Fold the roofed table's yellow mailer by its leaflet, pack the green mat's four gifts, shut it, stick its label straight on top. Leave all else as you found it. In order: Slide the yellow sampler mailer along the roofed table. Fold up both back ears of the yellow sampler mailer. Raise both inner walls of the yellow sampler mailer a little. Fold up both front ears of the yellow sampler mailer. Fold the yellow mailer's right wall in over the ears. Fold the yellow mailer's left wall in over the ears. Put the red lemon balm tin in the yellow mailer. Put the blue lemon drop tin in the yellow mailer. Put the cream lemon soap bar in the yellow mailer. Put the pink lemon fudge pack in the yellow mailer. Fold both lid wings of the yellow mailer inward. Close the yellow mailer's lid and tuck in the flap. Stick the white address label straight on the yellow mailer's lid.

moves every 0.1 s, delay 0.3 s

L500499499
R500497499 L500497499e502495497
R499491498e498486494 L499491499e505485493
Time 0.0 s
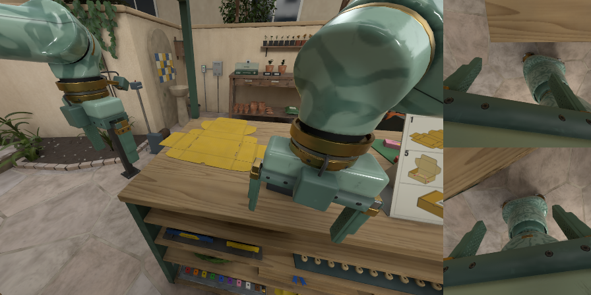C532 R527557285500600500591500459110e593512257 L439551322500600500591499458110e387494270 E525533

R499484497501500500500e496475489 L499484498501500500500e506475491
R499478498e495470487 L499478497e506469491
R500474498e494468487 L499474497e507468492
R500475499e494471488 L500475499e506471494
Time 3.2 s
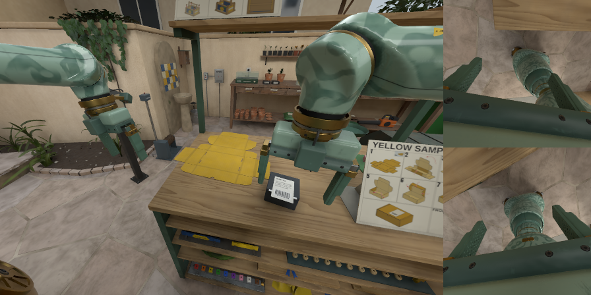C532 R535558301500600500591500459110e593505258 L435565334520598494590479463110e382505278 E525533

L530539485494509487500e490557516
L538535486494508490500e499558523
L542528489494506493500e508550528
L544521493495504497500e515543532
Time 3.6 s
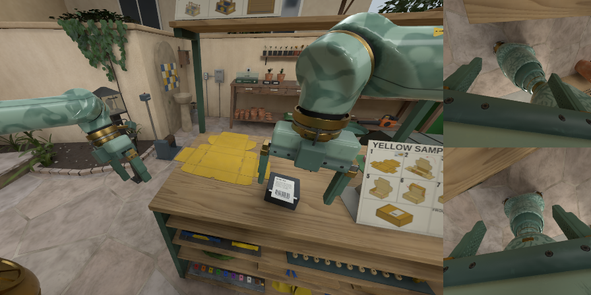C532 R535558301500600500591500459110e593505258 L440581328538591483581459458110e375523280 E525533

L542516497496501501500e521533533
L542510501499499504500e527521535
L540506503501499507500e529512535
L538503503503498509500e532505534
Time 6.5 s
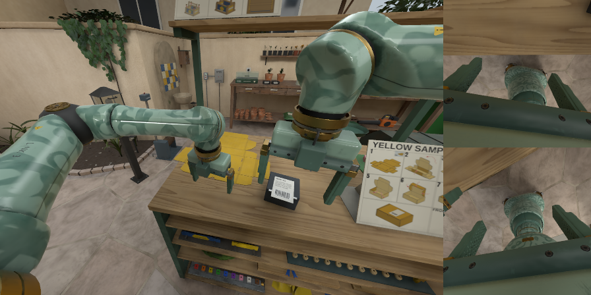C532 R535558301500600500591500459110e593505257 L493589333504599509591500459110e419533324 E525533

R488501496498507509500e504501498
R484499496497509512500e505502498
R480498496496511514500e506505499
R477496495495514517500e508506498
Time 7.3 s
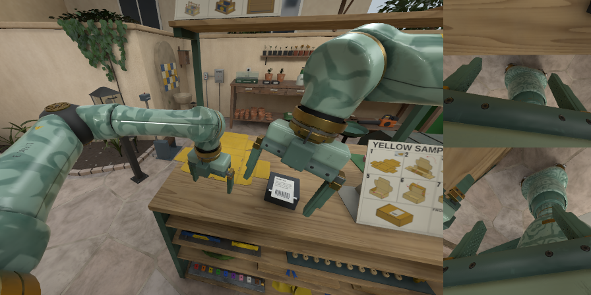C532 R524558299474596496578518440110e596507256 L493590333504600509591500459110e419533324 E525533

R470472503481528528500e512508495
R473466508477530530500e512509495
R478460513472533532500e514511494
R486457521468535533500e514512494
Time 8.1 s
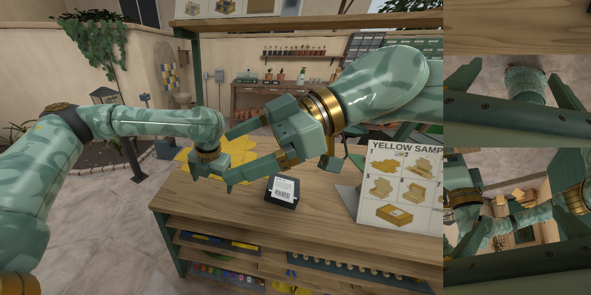C532 R501533305408539510484486402110e606513251 L493590333504599509591500459110e419533324 E525533

R541484548452535540500
R551498548452535540500
R558513543452535540500
R562527535453536540500
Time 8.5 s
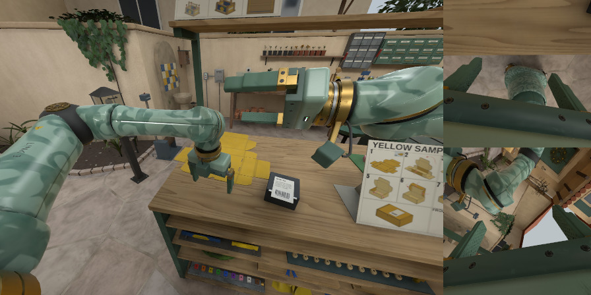C532 R511519325412505547470417452110e612518248 L493590333504599509591500459110e419533324 E525533

R564539525454536539500
R563549513456536537500
R559557501458536535500
R554561489459536532500
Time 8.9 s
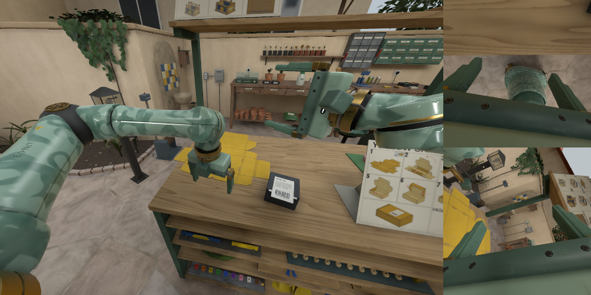C532 R536527342445509583523406526110e617522243 L493590333504599509591500459110e419533324 E525533

R548562477461535528500e509508489
R541559467464534524500e508511491
R535555460466533520500e506508492
R528548456468530516500e506505491
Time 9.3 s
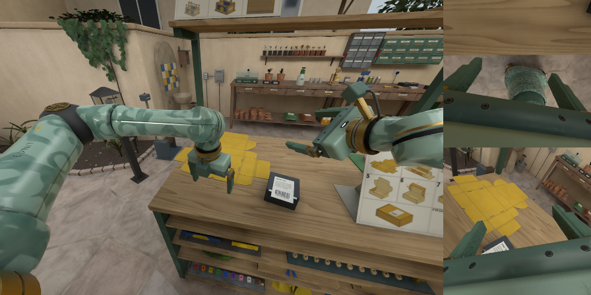C532 R558548342476541588575451544110e620525240 L493590333504599509591500459110e418533324 E525533

R522541453470528513500e505503492
R518535453473525510500e503505495
R515527455476522507500e504504493
R512522457478519505500e502504496
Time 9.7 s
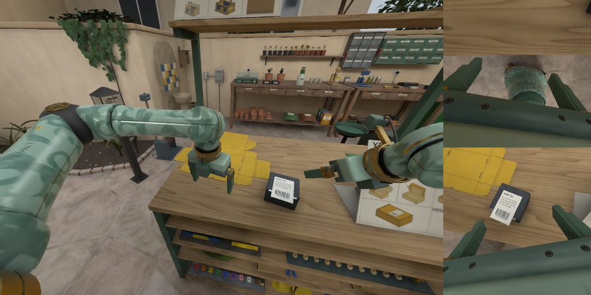C532 R575574324496580560600498508110e624530235 L493590333504599509591500459110e419533325 E525533

R509517461481516503500e502503496
R507512467484513502500e502502496
R505508473487511501500e502503497
R504506479490508500500e502502497
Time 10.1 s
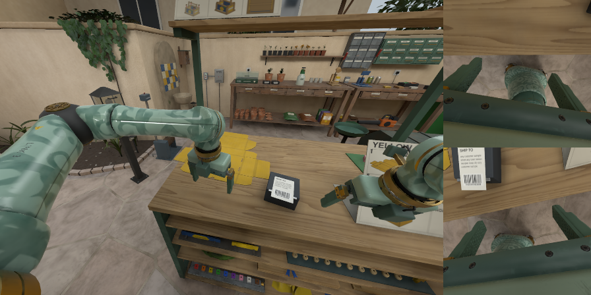C532 R581585307502594533597506478110e626532232 L493590333504599509591500459110e419533324 E525533

R503504485493505500500e501501498
R501502491495503500500
R500500496
R500499499
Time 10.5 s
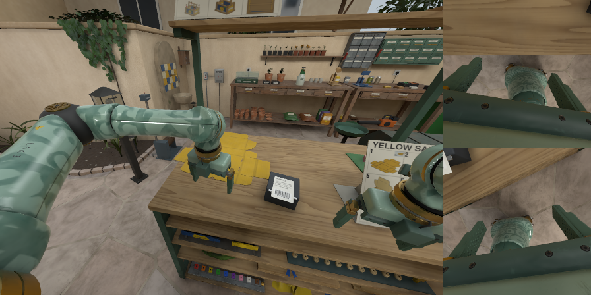C532 R584589294504599513592501461110e627533230 L493590333504599509591500459110e418533324 E525533

hold
hold
hold
B500503499
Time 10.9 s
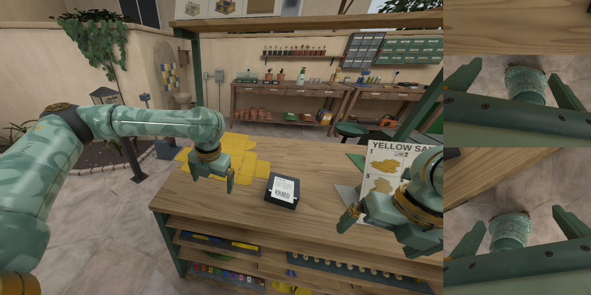C532 R584590292504599509591500459110e627533230 L493590333504599509591500459110e419533324 E525533

B501510498
B503519496
B505528494
B506536492
B506543490
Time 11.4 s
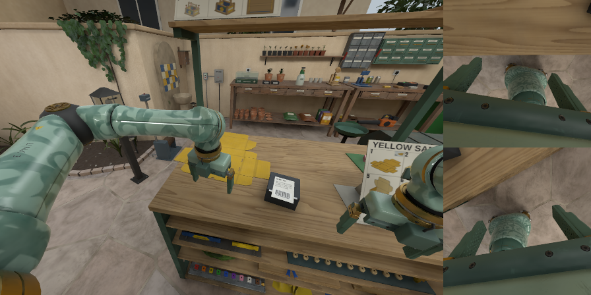C532 R584590292504599509591500459110e626533230 L493590334504599509591500459110e418533325 E525533

B507550488
B509556487
B510560487
B510563486
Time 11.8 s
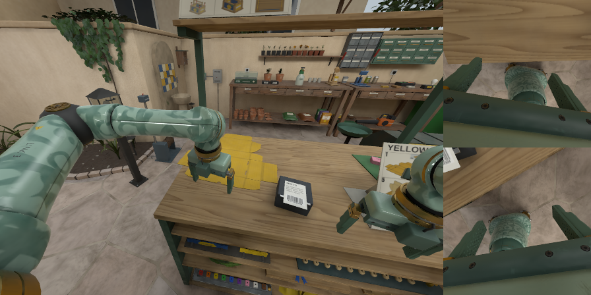C532 R584590292504599509591500459110e624533231 L493590333504599509591500459110e416533327 E525533

B510565485
B510566485
B510566485
B510564486
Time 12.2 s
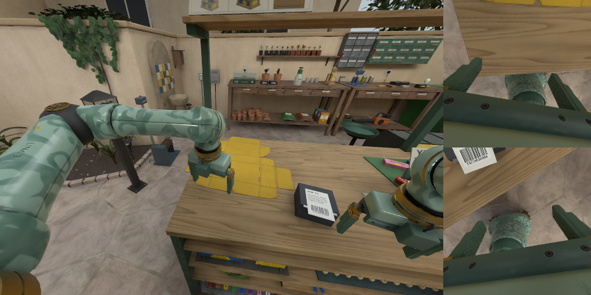C532 R584590292504599509591500459110e626533230 L493590333504600509591500459110e419533324 E525533

R500500499 B509561486
B509556487
L500499499 B508551488
B507545490
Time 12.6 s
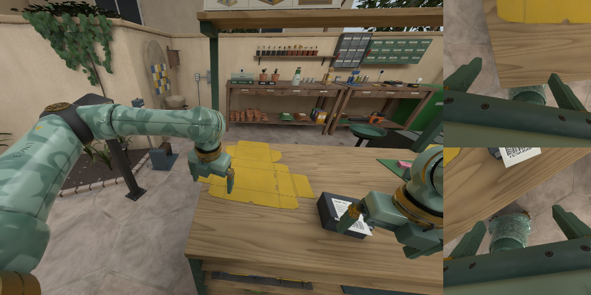C532 R584590292504599509591500459110e627533230 L493590333504599509591500459110e419533324 E525533

B505537492
B504529494
B503521495
B502512497
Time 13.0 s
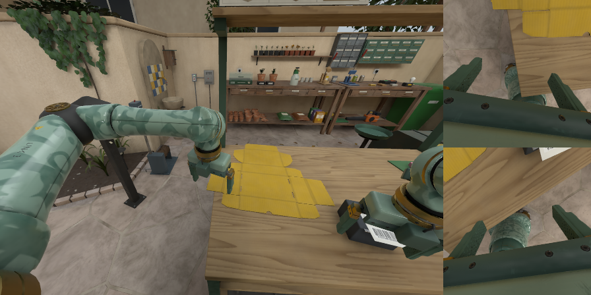C532 R584590292505599509591500459110e626533230 L493590333504600509591500459110e418533325 E525533

hold
hold
E499500
E486503
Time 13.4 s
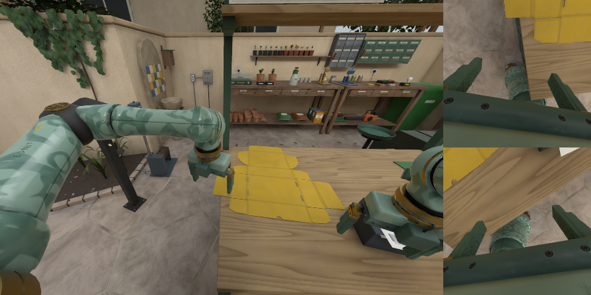C532 R584590292505599509591500459110e627533230 L493590333505600509591500459110e419533324 E525533

E459508
E431513
E414516
E420515
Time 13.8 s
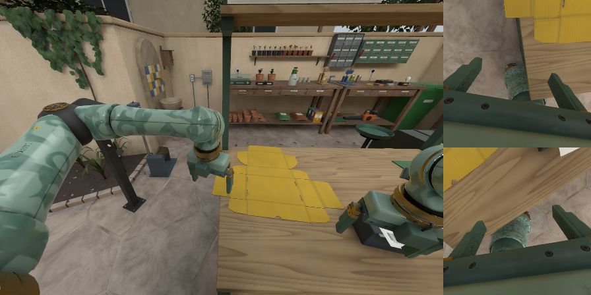C532 R583590293504599509592500460110e626533232 L492590333504599509592500460110e417533323 E524533

E445510
hold
hold
hold
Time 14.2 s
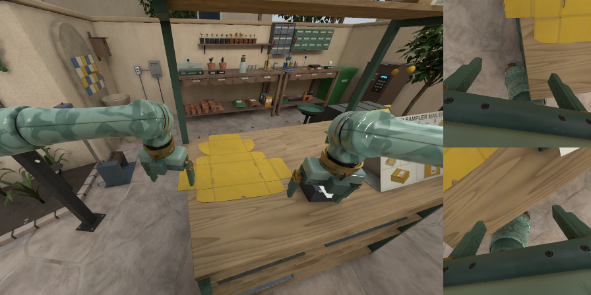C536 R556588318501599510600500494110e618531275 L456588324501599510600500494110e389532289 E504537

hold
hold
hold
R490507518502497500460 L510508513502497500460
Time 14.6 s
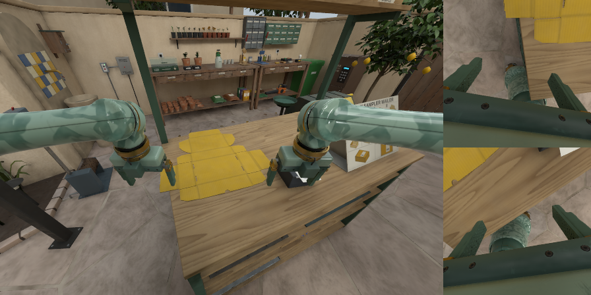C537 R550588322500599510600500501110e614531283 L450588321500599510600500500110e386531282 E500537

R481515536504494500460 L521516527504494501460
R478520544504493501460 L525520534505493501460
R478519543505493501463 L525519534505493500460
R477517542505493501500 L525517532505492500467
R477517542505493501500 L524517532506492501500
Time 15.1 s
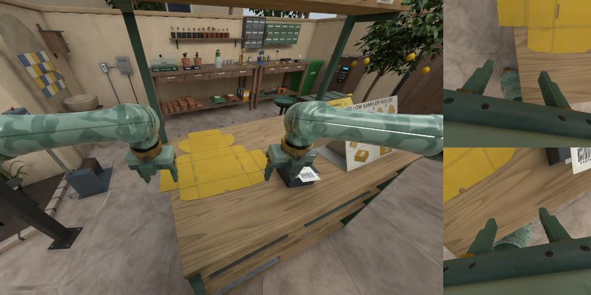C537 R543594334499599514600500508065e607535290 L457594331498599514600501508066e394534289 E500537

R477518543506493501500 L525519533506493501500
R478518543506493501500 L525519532506493501500
R478518542506493501500 L524520531506493500500
R478522540505493501500 L522523529505494500500
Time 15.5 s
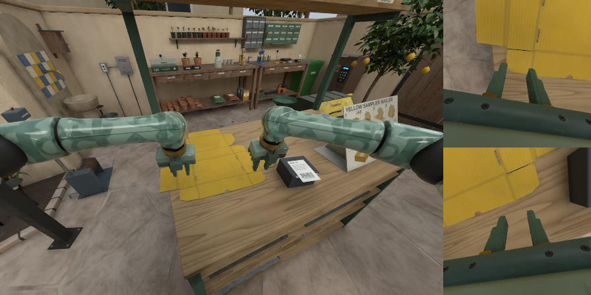C537 R533602353496598520598500518033e593543298 L468602345495598520598501519033e409539298 E500537

R483531531504495501500 L516530521504495500500
R490539520504497501500 L509536513
R495534511 L503533507502499500500
R498526506 L500525505
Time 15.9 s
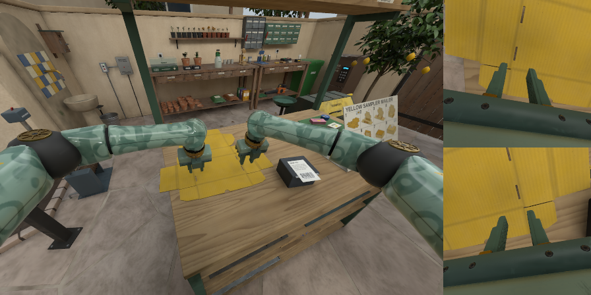C537 R524613369493597524596500528033e577552303 L477613357492596525596501528033e423546303 E500537

R499519503 L499518503
R500514501 L499514501
R500507499 L500508499
hold
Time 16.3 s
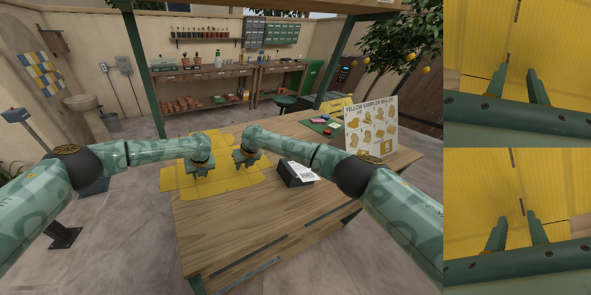C537 R523625373492596526596500529033e572560302 L478625360492596526596500529033e426554303 E500537

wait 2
R500502500 L500502499
R500505499 L499503499
R497505493500501500500 L497504494499501500500
R494505484499502500500 L493504488499503500500
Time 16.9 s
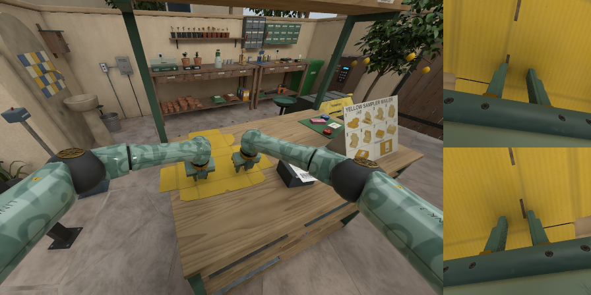C537 R523628373492596527596500529033e572561302 L478627360492596527596500529033e427555303 E500537

R491505474499504500500 L488504480499504501500
R488505466499505500500e514498498 L486504475499505501500
R489506462498505500500e513497498 L487504473499506501500
R491506462498506500500 L489505473498506501500
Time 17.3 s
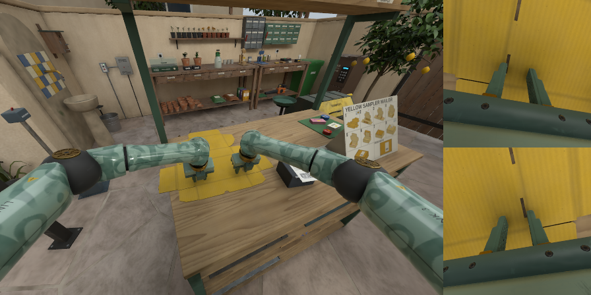C537 R521628369492596528596500526033e575561302 L476627357494596528596499527034e421555302 E500537

R493506461498506500500 L491505472498506501500
R496506460498506500500 L493505472499507501500
R498506461498506500500 L496505473498507501500
R500506460498507500500 L498505474498507501500
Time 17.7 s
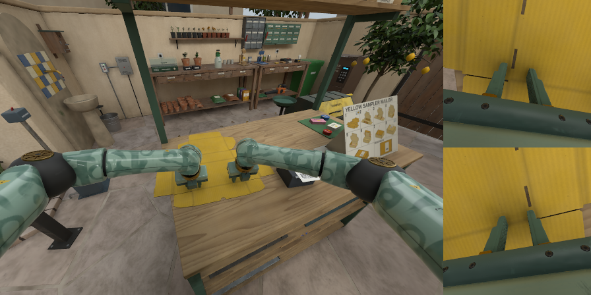C537 R518628356494596529598500519033e580559301 L472627348496596528598499520034e413554300 E500537

R502506461498507500500 L501505474498507501500
R504507462497507500500 L503505474498507501500
R505507462498507500500 L505505475498507501500
R506507463498507500500 L507506476498507501500
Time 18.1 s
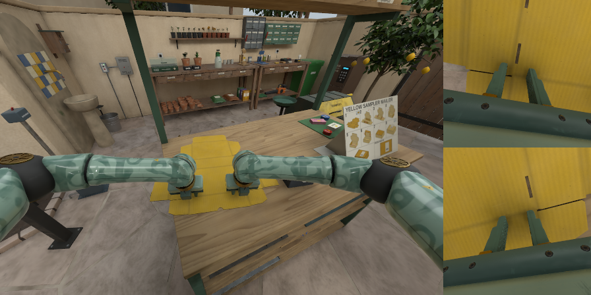C537 R517627338498595530600500508033e586558300 L470627336498596530600499508033e405554296 E500537

R508507462497507500500 L508506475498507501500
R508507464498507500500 L509505477498507501500
R509507463498507500500 L510506476498508501500e504501502
R509507463497507500500 L511506477498508501500e506501503
